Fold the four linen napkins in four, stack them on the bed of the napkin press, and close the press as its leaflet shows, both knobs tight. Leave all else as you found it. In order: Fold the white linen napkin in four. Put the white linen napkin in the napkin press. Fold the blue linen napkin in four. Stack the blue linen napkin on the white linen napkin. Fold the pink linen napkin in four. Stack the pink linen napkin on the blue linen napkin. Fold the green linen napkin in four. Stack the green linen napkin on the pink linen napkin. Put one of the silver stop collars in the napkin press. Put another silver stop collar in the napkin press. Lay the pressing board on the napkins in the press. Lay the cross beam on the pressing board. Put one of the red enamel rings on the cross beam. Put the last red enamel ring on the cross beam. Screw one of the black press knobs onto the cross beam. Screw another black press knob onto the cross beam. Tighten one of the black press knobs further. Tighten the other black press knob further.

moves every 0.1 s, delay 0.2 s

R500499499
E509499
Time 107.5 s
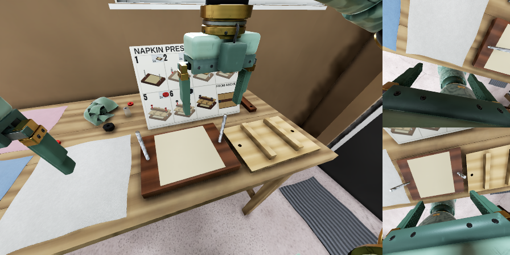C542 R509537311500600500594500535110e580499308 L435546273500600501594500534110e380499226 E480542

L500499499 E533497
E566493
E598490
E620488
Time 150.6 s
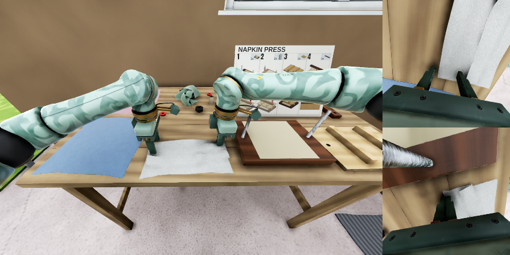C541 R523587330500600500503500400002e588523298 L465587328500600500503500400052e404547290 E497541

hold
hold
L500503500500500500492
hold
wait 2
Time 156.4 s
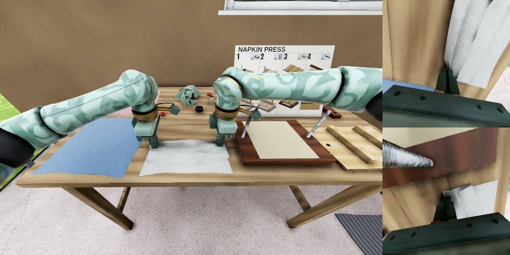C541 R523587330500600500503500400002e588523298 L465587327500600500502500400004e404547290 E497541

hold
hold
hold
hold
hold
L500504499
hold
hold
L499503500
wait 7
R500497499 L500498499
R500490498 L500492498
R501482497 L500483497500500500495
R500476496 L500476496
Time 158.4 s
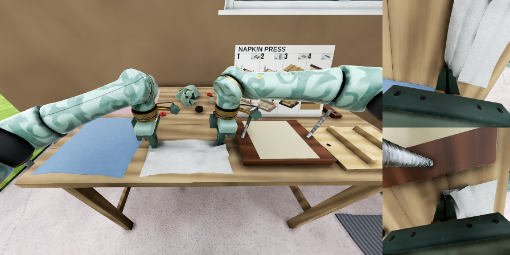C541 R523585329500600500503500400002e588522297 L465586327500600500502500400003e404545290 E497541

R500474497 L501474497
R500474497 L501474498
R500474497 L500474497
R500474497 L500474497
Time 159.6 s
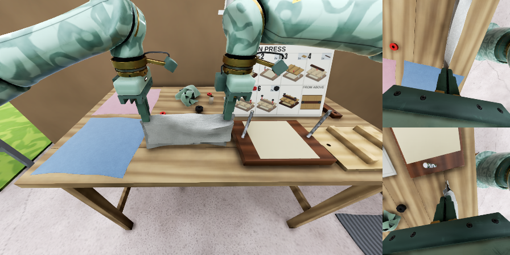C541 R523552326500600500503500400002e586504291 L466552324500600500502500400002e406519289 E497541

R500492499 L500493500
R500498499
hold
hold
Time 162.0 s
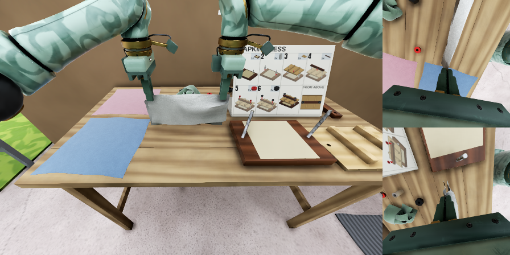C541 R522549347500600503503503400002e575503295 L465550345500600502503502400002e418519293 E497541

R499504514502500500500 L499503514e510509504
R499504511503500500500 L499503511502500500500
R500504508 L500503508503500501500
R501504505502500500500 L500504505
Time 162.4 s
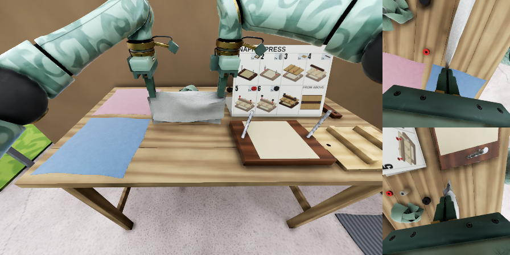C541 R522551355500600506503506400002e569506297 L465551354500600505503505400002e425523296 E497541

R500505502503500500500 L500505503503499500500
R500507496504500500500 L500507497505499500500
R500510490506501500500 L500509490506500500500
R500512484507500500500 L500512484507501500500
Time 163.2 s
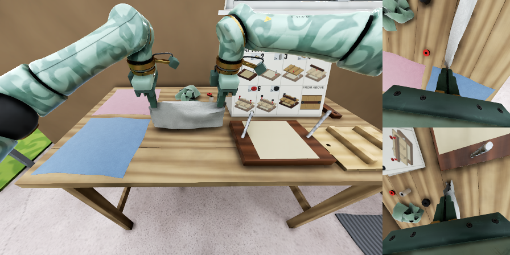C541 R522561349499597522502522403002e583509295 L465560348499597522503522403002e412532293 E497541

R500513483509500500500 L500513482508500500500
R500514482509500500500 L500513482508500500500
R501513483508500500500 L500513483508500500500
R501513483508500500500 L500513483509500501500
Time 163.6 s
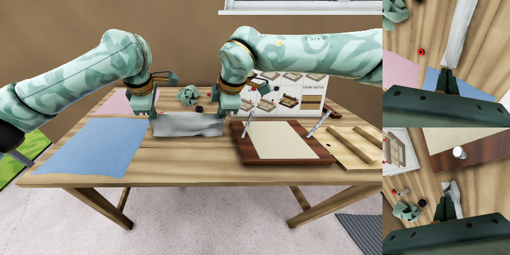C541 R522567342499593535502536407002e590512293 L465567340499594535503535406002e404538290 E497541

R500512482508500500500 L501513482509500501500e490514494
R500512482509500500500 L501513482508500500500e491515494
R500513482509500499500 L500513482508500500500
R501513483509500499500 L500512483509500501500
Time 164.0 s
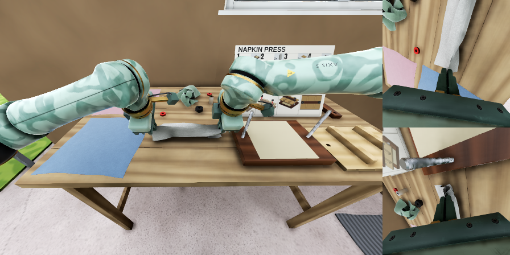C541 R523573334499588548502548412002e594514292 L466573333499588548503548412002e399544288 E497541

R501512482509500500500 L500512483509500501500
R501512482508500500500 L500512482509500500500
R500512482509500500500 L500512482508500500500
R500511482509500500500 L500512482508500501500
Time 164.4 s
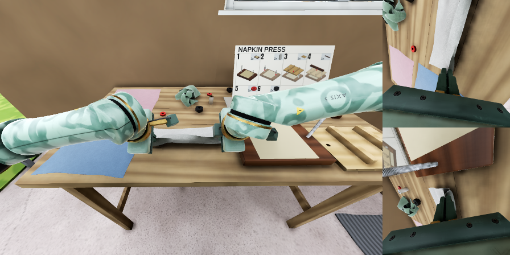C541 R523579326499581559502559419002e594515293 L466578325498580560502560420002e396549285 E497541

R501511482509500500500 L501511482509500501500
R501509485507500500500 L500508485507500500500
R500505490505500500500e487494503 L500505490505500500500
R500503495 L500503494
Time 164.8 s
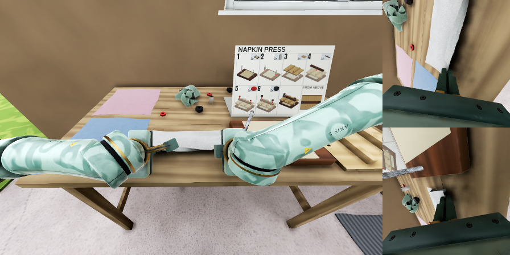C541 R523583320498573568502568427002e591515294 L466583318498573568502568427002e395552284 E497541

hold
hold
R500499500
hold
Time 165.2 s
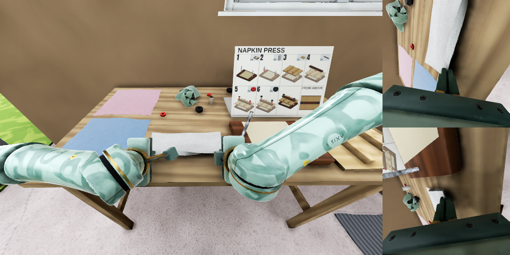C541 R523585318498571570502570429002e588515296 L466585317498571570502570429002e395554284 E497541

hold
hold
R500499499501500500510 L500499500500500500510
R500499499501500500512 L500499499501500500512
R500498499 L500498499
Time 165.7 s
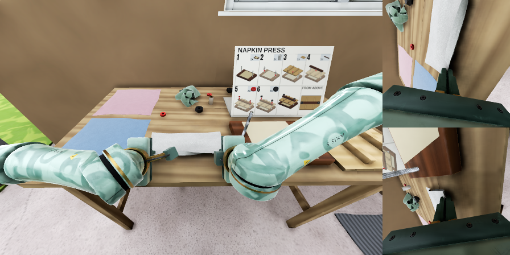C541 R523585318498571570502570429002e588515296 L466585317498571570502570429002e395554284 E497541

R500497499500500500509 L500497499500500500509
R500495498 L500495498
R500494496499500500505 L501494496499500500505
R501492489494500500500 L501492489494500499500
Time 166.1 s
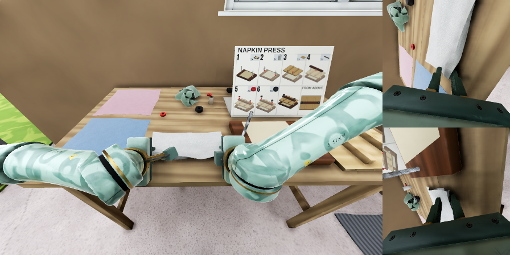C541 R523584318498571571502571430023e588514295 L466584316498571571502571429023e395553284 E497541

R501490483489500500503 L500490483489500499503
R500488484486500499500 L499488484486500500500
R499486490484500499500 L499486490484500500500e500479503
R499484495484500500500 L497483495483500500500e499481502
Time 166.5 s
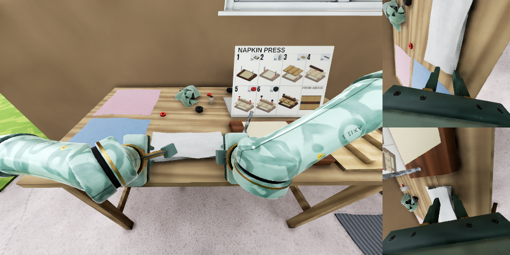C541 R523580313498578562502562422031e591512293 L466580311499578562502562422031e395545285 E497541

R499483498484500500500 L496481498484500500500
R498482499484500500500 L495480499484500500500
R498482499484500500505 L494480499484500500505
R499485499486498499500 L494482499487500499500
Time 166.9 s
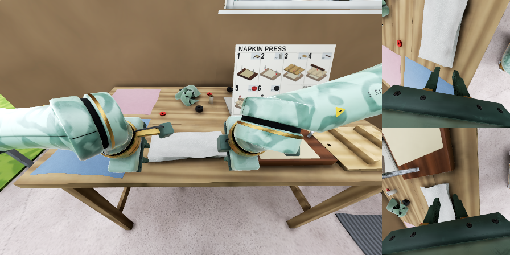C541 R523572310499591541503541409031e595509290 L465571309499591541502541409031e394535284 E497541

R498486500489495499503 L492483499489499499503
R498487501492492499500 L489484500491499500500
R499488502493491499503 L487485501493500500503
R499488504493491499500 L484486502494500500500
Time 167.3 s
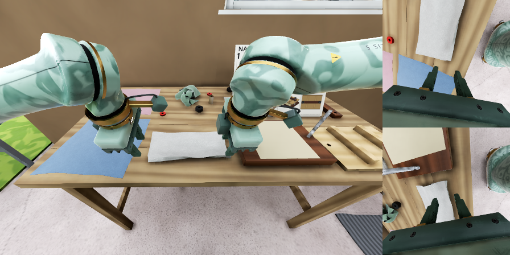C541 R522565310499597523508523403039e595508289 L461564309500597522503522403039e392528283 E497541

R498489505494491499503 L482486502494500500503
R497490506494490498500 L480486503494500500500
R498490507494490498503 L478487503494500500503
R498491507494491499500 L476488504493500500500
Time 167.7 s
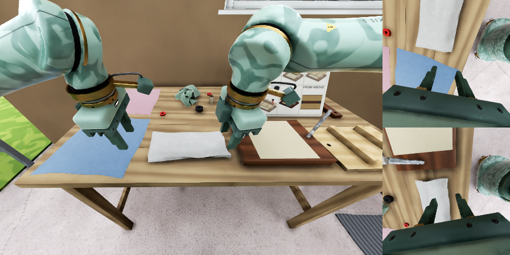C541 R521561312498599512523512403045e593506289 L454557310500599512503512401045e388525279 E497541

R498492507494491499500 L475489504493500500500e491488488
R498494507495493499500 L479491503495500500500e492487488
R498496505497495499500 L484494502497500500500e495489491
R499498502 L491497501
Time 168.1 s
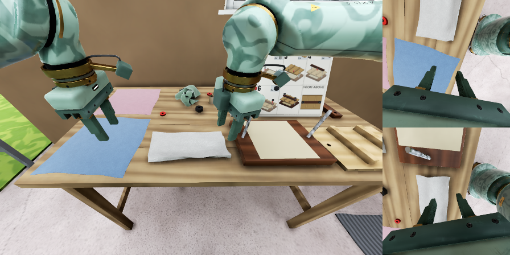C541 R520557316499600503536503407048e589504290 L443553311501600502503502400048e384520273 E497541

R500499500500499500503 L498499500500500501503
hold
L501499499500500500500
hold
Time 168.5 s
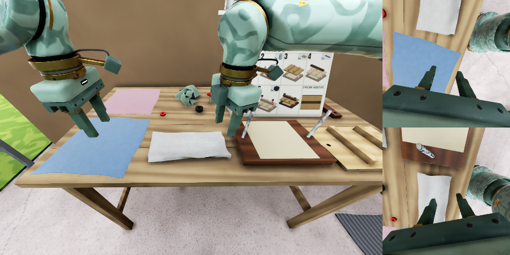C541 R520557317500600500540500408051e588504291 L440552312500600500503500400051e383519272 E497541

hold
R501501500500503500500 L510503500
R501503500500506500500 L521507501
R502507500500509500500 L530512502
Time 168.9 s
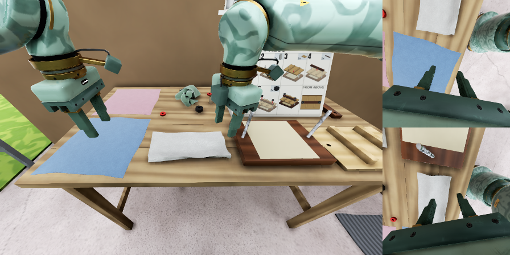C541 R520557317500600501539501408051e588504291 L441552312500600500503500400051e384519273 E497541

R502511500500511500500 L536517503
R503516499500512500500 L535521502
R503519499500512500500 L531524502500500500500
R502521500500512500500 L525526501
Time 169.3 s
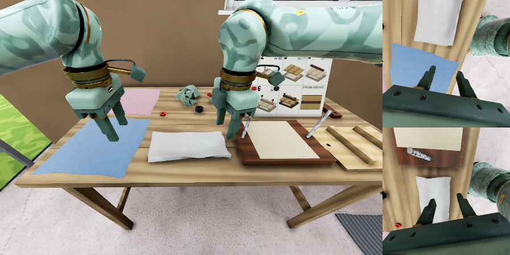C541 R521561317500600500525500403051e589507292 L455558313500600500503500400051e393521282 E497541

R502523500500512500500 L520527500
R502526499500510500500 L515529500
R502528499500507500500 L510530500e507525507
R502525499 L506527499
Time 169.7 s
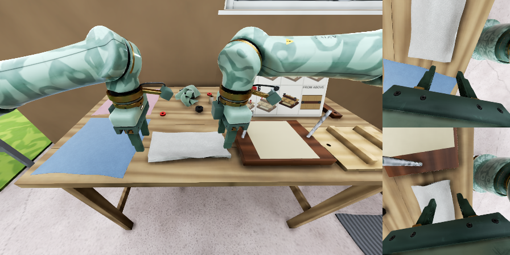C541 R522571317500600500507500400051e591513294 L465571314500600500503500400051e399529287 E497541

R501519499 L502520500
R501511499500500500500 L501510499
hold
hold
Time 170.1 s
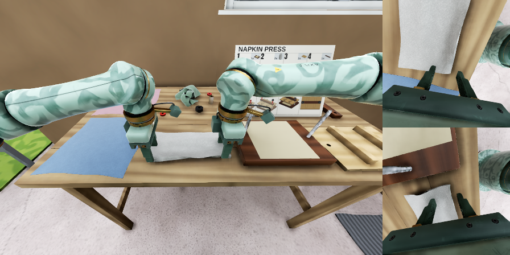C541 R522581317500600500503500400051e591518295 L467581314500600500503500400051e400536288 E497541

hold
hold
R500502499 L500503499
R500505498500500500497 L500506498500500500497
R500507498 L500507498
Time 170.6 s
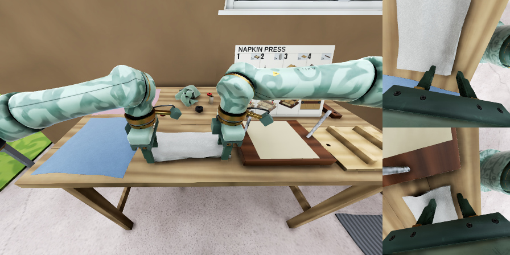C541 R523582317500600500503500400051e591519295 L468582314500600500503500400051e400537288 E497541

R500507498 L500506498
R500506498 L500506498
R500505498 L500506498
R500503498 L500504498
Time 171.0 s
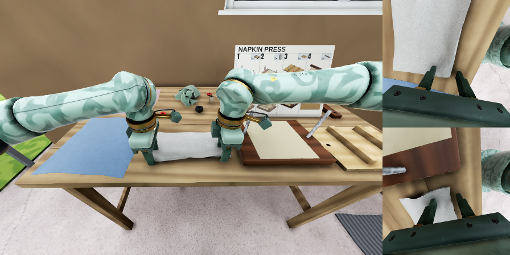C541 R523585317500600500503500400048e592520295 L468585314500600500503500400048e400539288 E497541

R500501499500500500497 L500501499500500500497
L500499499
R500499499
hold
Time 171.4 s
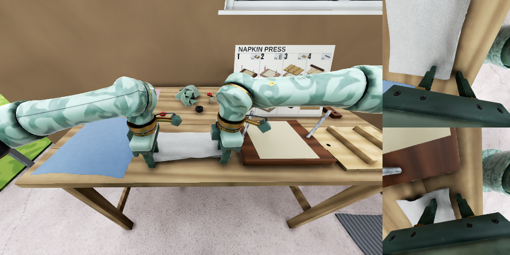C541 R523586316500600500503500400045e592521296 L468587313500600500503500400045e400540288 E497541

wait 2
R500500500 L500500500
R500501500 L500501500
R500502499 L500502499
R500502499 L500502499
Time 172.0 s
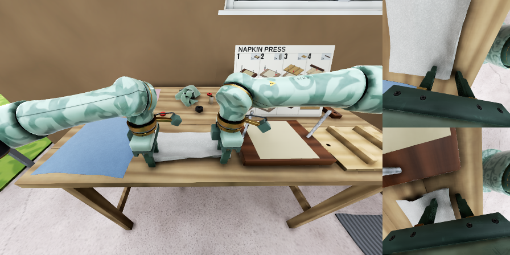C541 R523587316500600500503500400045e592521296 L468587313500600500503500400045e400540288 E497541

R500502499 L500502499
R500502499 L500503499
R500503500
hold
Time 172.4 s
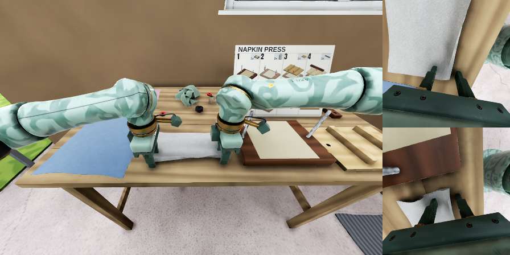C541 R522587316500600500502500400045e592522296 L468587313500600500503500400045e400540288 E497541

hold
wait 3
R500503499500500500492 L500502499499500500492
R500502499
hold
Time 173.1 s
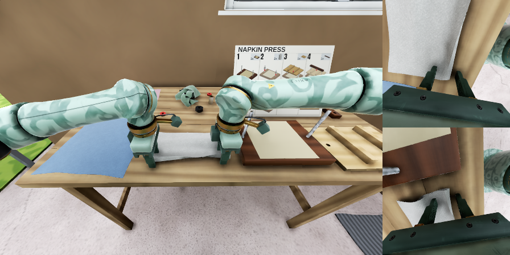C541 R522588317500600501502501400043e592522296 L468587314500600501503501400045e400540288 E497541

hold
R500502499499500500491 L500502499499500500491
hold
L500503499499500500497
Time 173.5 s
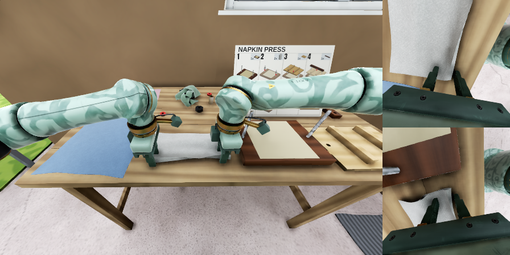C541 R522587316500600501502501400028e592522296 L468587313500600501503501400029e400540288 E497541

hold
R500503499499500500490 L500502500499500500492
hold
L500503500
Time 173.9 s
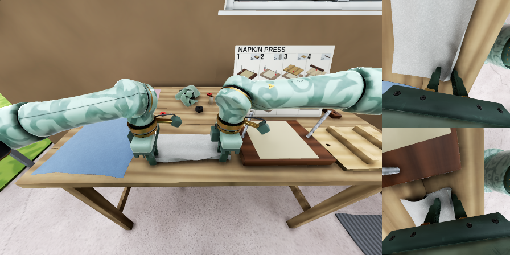C541 R522588317500600501502501400019e591522296 L468587313500600500503500400019e400540289 E497541

hold
R501502499499500500491 L500503500500500500491
hold
R501503500 L499502500
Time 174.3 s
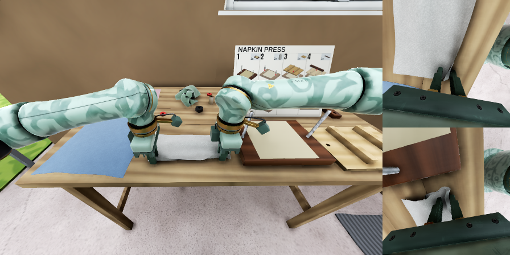C541 R522587316500600501502501400011e592522296 L468587314500600500503500400010e400540289 E497541

hold
R501503500500500500495 L499503500499500500495
R501503500500500500495 L499503500500500500495
L500503500500500500500
hold
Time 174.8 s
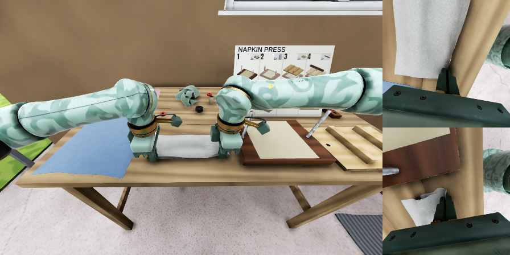C541 R522588316500600501502501400002e592522296 L468587313500600500503500400002e400540289 E497541

hold
R500502500 L499502500
hold
R500503500 L500503500
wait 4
R500502500
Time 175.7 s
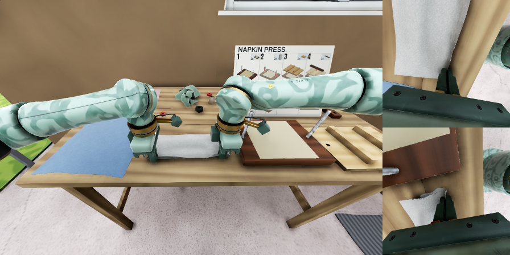C541 R522588316500600501502501400002e592522296 L468587313500600500503500400002e400540289 E497541

L499502500
hold
R500503500 L500503500
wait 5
R500502500
L499502500
R500503500
L500503500
hold
hold
hold
hold
R500502500
L499502500
R500503500
hold
L500503500
hold
hold
hold
hold
R500502500
hold
R500503500
L500502500
hold
hold
L499503500
R500502500
hold
R500503500
hold
L500502500
hold
hold
R501497501 L499497501
R501491502 L499491502
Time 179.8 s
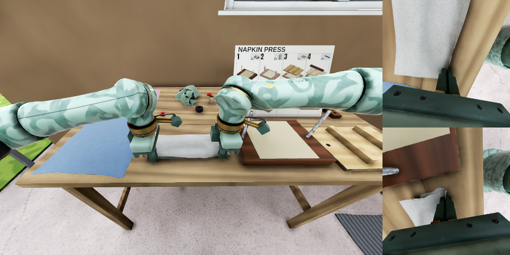C541 R522587316500600500502500400002e592522296 L468587313500600500503500400002e400540289 E497541

R500483502 L500483502
R500477501 L500478501
R500475500 L500476500
R500475500 L500476500
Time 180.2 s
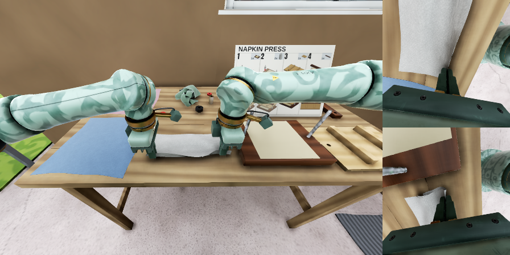C541 R523581317500600500502500400002e592518295 L467581314500600500503500400002e400535288 E497541

R500476499 L500476500
R500476499 L501476499
R500475498 L501475498
R500475498 L500476498
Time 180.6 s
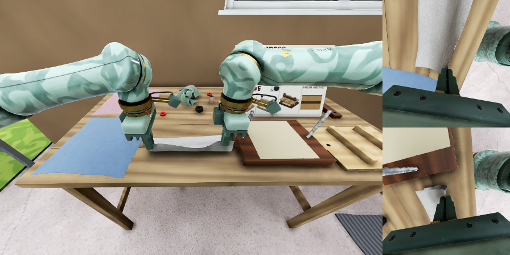C541 R523570317500600500502500400002e592512293 L468570314500600500503500400002e401527288 E497541

R500476497 L500476498
R500476496 L500475498
R500475496 L500475497
R500476495 L500476496
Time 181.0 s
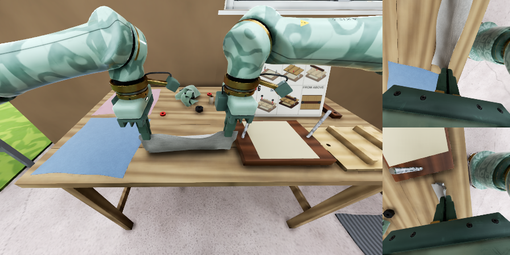C541 R523560316500600500502500400002e591508291 L468560314500600500503500400002e401521287 E497541

R500481496 L500481497e503490498
R500487496 L500486498
R500493498 L500493499
hold
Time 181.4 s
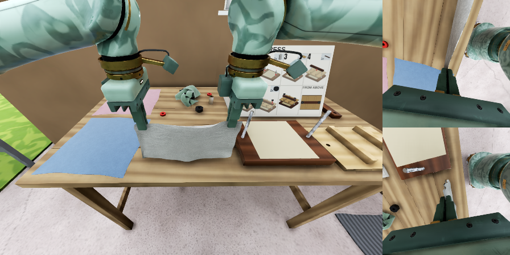C541 R523551315500600500502500400002e591503289 L468551313500600500503500400002e402514285 E497541

hold
hold
hold
hold
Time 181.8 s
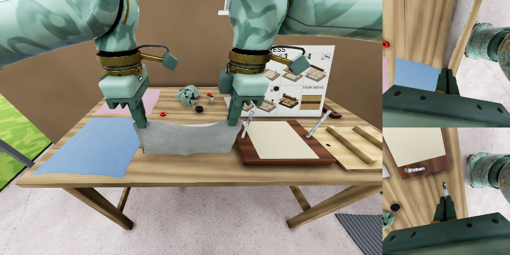C541 R523550314500600500502500400002e591502288 L468550312500600500503500400002e402513285 E497541

hold
hold
hold
hold
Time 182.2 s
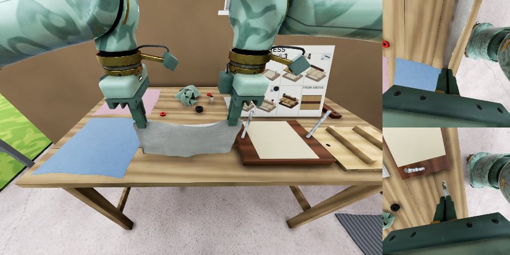C541 R523550314500600500502500400002e591502288 L468550312500600500503500400002e402513285 E497541

hold
hold
hold
hold
